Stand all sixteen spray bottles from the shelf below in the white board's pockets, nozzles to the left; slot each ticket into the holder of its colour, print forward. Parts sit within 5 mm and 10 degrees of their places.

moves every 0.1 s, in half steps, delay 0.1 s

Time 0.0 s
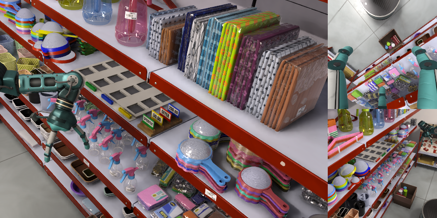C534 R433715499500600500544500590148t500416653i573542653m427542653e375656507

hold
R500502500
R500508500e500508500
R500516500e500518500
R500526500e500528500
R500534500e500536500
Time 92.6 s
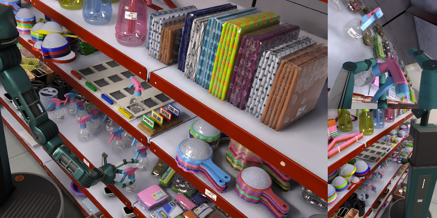C534 R496798554590524537544451425069t500474653i563537652m475515654e403742549

Rt500501499m507496498
Rt500502499
Rt500504498
Rt500505499
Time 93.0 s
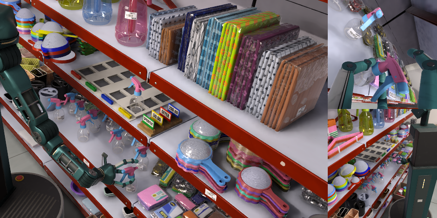C534 R496798554590524537544451425068t500473653i563537652m477513654e403742549

R498496499500502500500t500506498
R496486500500506500500t500507499
R489472499500512500500
R484454501500520500500
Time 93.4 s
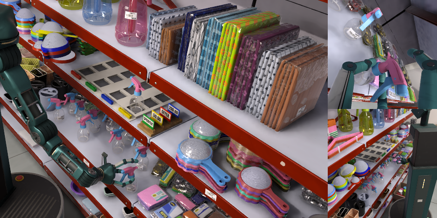C534 R495796554591524534542451423067t500475653i563537652m476514654e397746552

R477442502500526500500
R472428502500532500500
R468416502500538500500
R467406504499540497500
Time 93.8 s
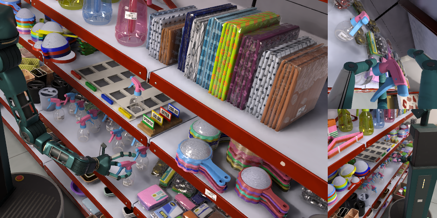C534 R490784554595526516527452417067t500476653i563537652m476514654e380754563

R465404503499540497500
R468400507499540497500
R469398509501540498500
R470394512499540497500
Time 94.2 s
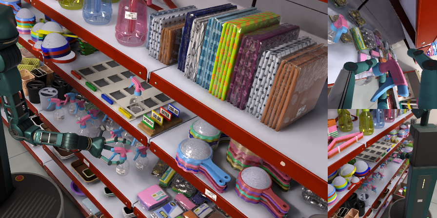C534 R483764554596526487502451413067t500476653i563537652m476514654e368757571

R472390513499540497500
R473388516499538497500
R474390516497538496500
R479392521496540498500
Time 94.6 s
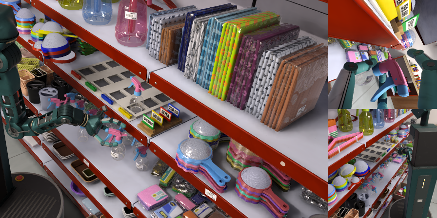C534 R477741556589524461477450416067t500476653i563537652m476514654e369757572

R482392529496540498500
R485396540497540496500
R486400551495538496500
R483404563497530496500
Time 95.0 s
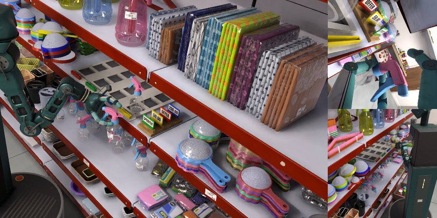C534 R473720563575521438454449427067t500476653i563537652m476514654e388752580

R480412570498524499500
R482424580501520498500
R489436592501518498500
R500456602503518499500
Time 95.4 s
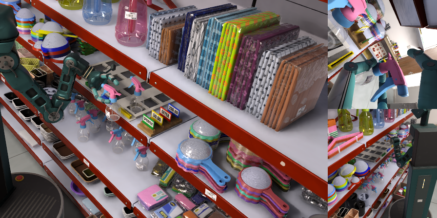C534 R469702578564520426442450436067t500476653i563537652m476514654e402742600

R511474610504516500500
R520490612506514501500
R525500610508512502500
R535506599509512504500
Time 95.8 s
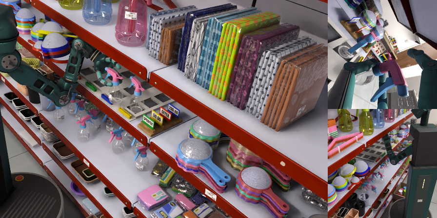C534 R471698600555523420435451441067t500476653i563537652m476514654e404732616

R548506585509512504500
R569504560505512503500
R591502533503512499500
R605500499501512498500
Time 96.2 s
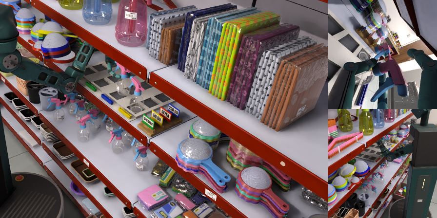C534 R482699616547528416431453446067t500476653i563537652m476514654e412720623

R609500477498510499500
R601504462496508498500
R588508460496506498500
R567512468496504498500
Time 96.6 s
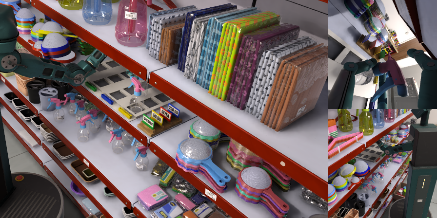C534 R502699612539526412426453453067t500476653i563537652m476514654e423709620

R547512476498504499500
R525510485
hold
hold
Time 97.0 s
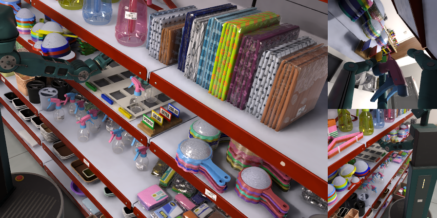C534 R510701608537524410424452456067t500476653i563537652m476514654e426705618

hold
R501510498499498502500
R500518500
R500524500
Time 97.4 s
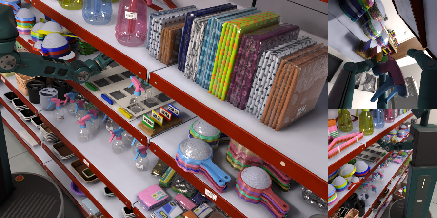C534 R510702608538525411425452455067t500476653i563537652m476514654e425706618

R499522502497500501500
R498520499
R498514499
R503508495
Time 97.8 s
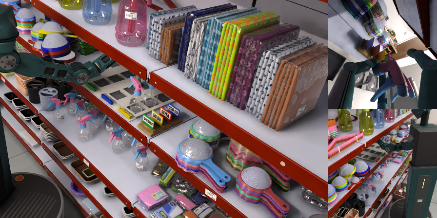C534 R510706608538524410425451456067t500476653i563537652m476514654e425708617

R504504491
hold
hold
hold
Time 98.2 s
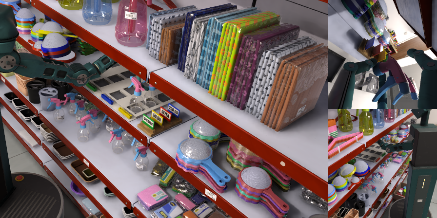C534 R511707607538523410425451456067t500476653i563537652m476514654e425709617

Rt500494499m495503500
Rt500496498m496502499
Rt500496498
Rt500493499m495503499
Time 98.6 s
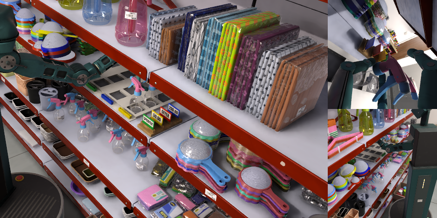C534 R511707607538524410425451456072t500472651i563537652m473516653e425709617

Rt500490501m495503500
Rt500489502m495503500
Rm495503499
hold
